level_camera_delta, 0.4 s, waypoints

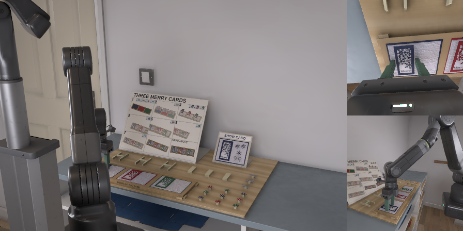R -329 722 1580, 0 100 0, 89 0 -45, 54. Base. Camera 756, 0 30 95, 100 2 0

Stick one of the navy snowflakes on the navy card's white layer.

R500493500500501500464 B500500500
